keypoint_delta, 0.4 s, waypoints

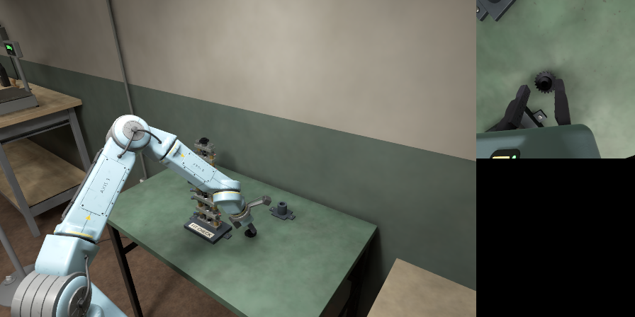R 13 720 844, 38 90 19, 43 1 -90, 42. Base. Camera 767, -2 47 88, 100 5 0

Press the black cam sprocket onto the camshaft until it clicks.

R497512506503501495498501506 B500500500
